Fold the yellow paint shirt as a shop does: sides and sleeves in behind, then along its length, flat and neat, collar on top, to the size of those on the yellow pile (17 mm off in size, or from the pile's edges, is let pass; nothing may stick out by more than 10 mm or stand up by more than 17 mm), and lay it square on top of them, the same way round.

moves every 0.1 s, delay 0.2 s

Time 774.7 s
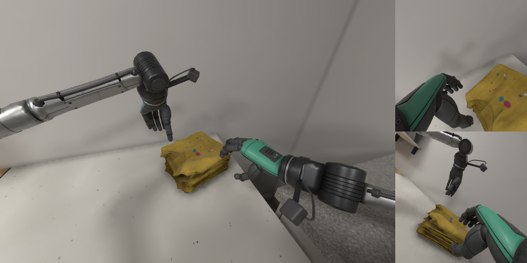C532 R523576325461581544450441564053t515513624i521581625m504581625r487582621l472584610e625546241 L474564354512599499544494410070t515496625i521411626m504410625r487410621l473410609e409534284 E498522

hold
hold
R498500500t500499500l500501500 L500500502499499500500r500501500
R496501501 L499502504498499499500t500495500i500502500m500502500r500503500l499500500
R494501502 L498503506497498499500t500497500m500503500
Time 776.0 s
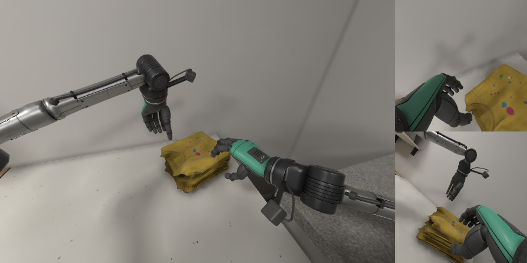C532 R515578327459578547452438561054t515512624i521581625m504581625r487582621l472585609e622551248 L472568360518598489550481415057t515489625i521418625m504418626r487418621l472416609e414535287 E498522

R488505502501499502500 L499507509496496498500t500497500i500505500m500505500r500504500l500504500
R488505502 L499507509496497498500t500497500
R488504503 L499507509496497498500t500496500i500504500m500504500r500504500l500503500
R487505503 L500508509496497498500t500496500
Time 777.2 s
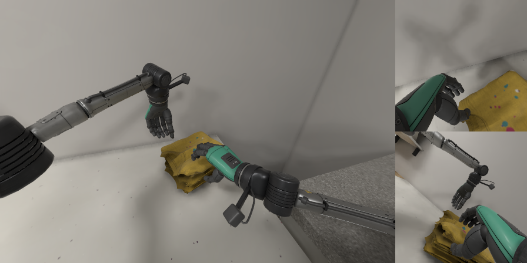C532 R502584330457577547452436560054t515512624i521581625m504581625r487582621l472585609e613562260 L472577369527593475557464426041t515481625i521425625m504426626r487425621l473422609e427537291 E498522

L500501501
hold
hold
Lt500499500m500501500r500501500l500501500
L500502500500500499500i500501500
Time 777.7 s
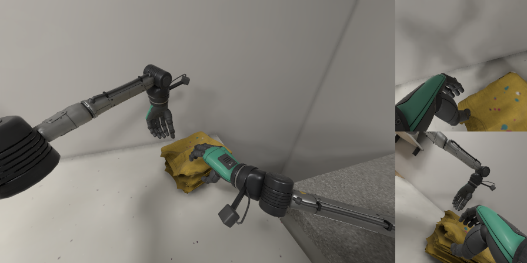C532 R501585330457577548452436560054t515512624i521581625m504581625r487582621l472585609e612563261 L472578370528593475558463427041t515481624i521425625m504426626r487425621l473422609e428538291 E498522

R499500500501501500500 L500504500499500499500l500501500
R499501500 L499506500499500498500
L499506501499500498500
R500501500 L499506501
L500505500499500499500
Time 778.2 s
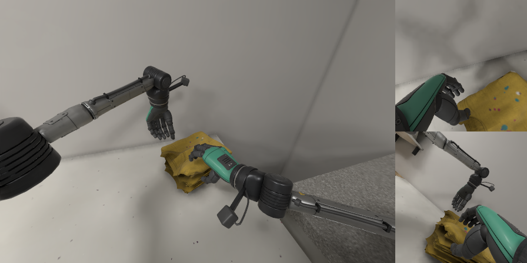C532 R500585331458577549453436560054t515512624i521581625m504581625r487582621l472585609e612564261 L472580370530592474557461428039t515480624i521426625m504426626r487426621l473423609e428539291 E498522

R500501500 L501505499
R500501500 L500505499499500499500
R500502500 L500506500
R500502500 L500506500499500499500
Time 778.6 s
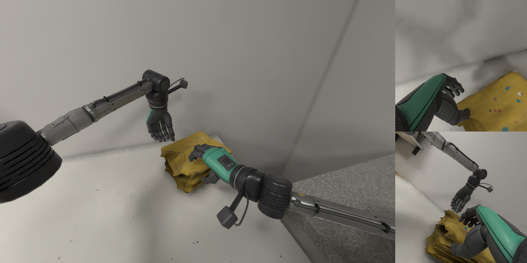C532 R500586331458576549453436560054t515512624i521581625m504581625r487582621l472585609e612564261 L472582370531591473556459428039t515480624i521426625m504426626r487426621l473423609e428540291 E498522

R500502500 L501506499
R500502500 L501505498
R500503500 L501505498
R500503500 L501505498
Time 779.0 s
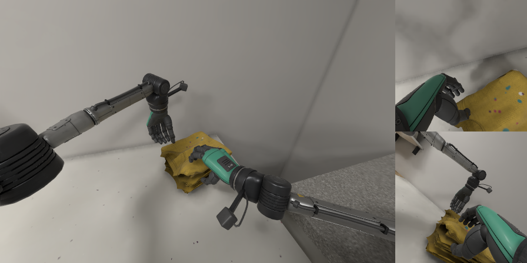C532 R500586331458576548453436560054t515512624i521581625m504581625r487582621l472585609e612565260 L473585370532590471556458429039t515480624i521426625m504426626r487426621l473423609e428541291 E498522

R500504500 L502505498
R500505500 L502504497
R500505500 L502503496e497498500
R500505500 L503502496501500501500
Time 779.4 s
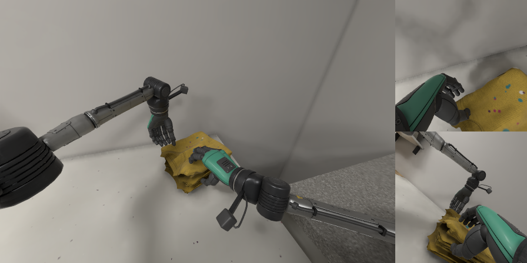C532 R500588331458576549453436560054t515512624i521581625m504581625r487582621l472585609e611566260 L473587369532590472556458429039t515480624i521426625m504426626r487426621l473423609e427543291 E498522

R500505500 L503501496
R499506500 L503500496501500501500
R499506500 L503500495501500501500
R499506500 L503500495502500502500
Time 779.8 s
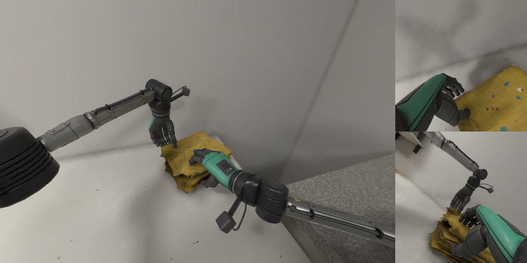C532 R500590331458576549453436560054t515512624i521581625m504581625r487582621l472585609e611567260 L474588367531591473556459428039t515480624i521426625m504426626r487426621l473423609e426542291 E498522

R500505500 L504500495502500502500
R500505500 L504499495502500502500
R500505500 L503499495502500501500
R500505500 L503500495502500501500
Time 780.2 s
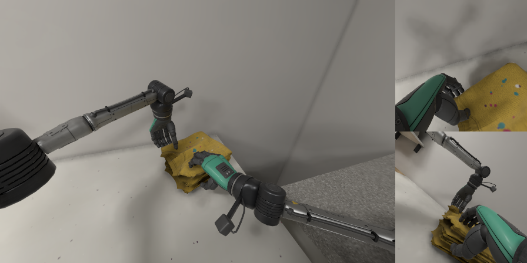C532 R500593331458576549453436560054t515512624i521581625m504581625r487582621l472585609e611568259 L476588366529592475557462427039t515480624i521426625m504426626r487426621l473423609e424542290 E498522

R500504500 L503500495502500501500
R500503500 L503500496
Rm500501501 L502499498500500501500
hold
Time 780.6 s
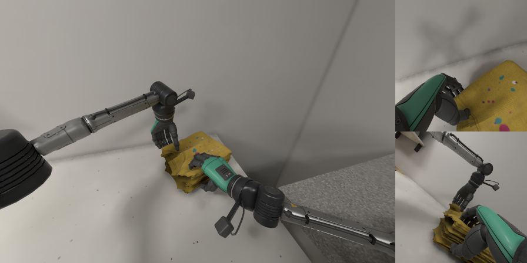C532 R500595331458576549453435560054t515512624i521582625m504582625r487582621l472585609e610569259 L477588364527594478558466426039t515480624i521426625m504426626r487426621l473423609e423543290 E498522

hold
hold
R500496500 L499499502497500498500
R500492500m500499500 L497498504494500495500
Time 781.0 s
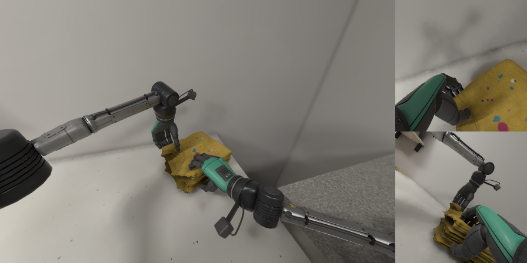C532 R500595331458576549453435560055t515512624i521582625m504583626r487582621l472585609e610569259 L477588364527594478558466426039t515480624i521426625m504426626r487426621l473423609e423543290 E498522

R500489500e502491505 L495498506494501495500
R500488500 L494498507496501496500
R500487500 L494497507498500498500
R500487499 L495496507
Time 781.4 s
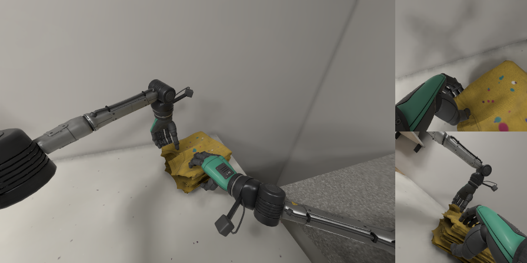C532 R500592331458576549453436560054t515512624i521582625m504582626r487582621l472585609e611566260 L476587365531590471556458428039t515480624i521426625m504426626r487426621l473423609e426542291 E498522

R500486499 L495495507501500501500
R501487500 L495493507502500502500t500502500i500498500m500498500r500498500l500498500
R505487500 L496489504503500502500
R509488498 L498486502503500502500t500502500i500498500m500497500r500498500l500498500
